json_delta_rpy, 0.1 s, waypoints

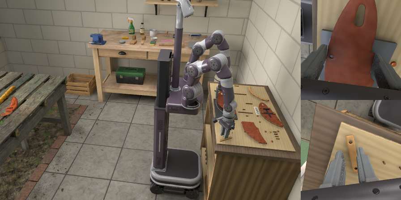R 289 -351 56, 0 -1 -100, -51 86 -1, 25. L 320 124 63, 0 1 -100, 100 0 0, 85. Base. Camera -7 -1654 1097, -12 84 -53, 99 15 1

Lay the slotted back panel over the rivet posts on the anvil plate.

{"right": {"position": {"x": 0.0, "y": 0.1, "z": -10.0}}, "left": {"position": {"x": -2.0, "y": -0.3, "z": -1.9}, "rotation": {"roll": -0.3, "pitch": -0.4, "yaw": 0.0}, "grip": 0.80}, "base": {"forward": 0.2, "left": -0.4, "turn_left": 0.0}}
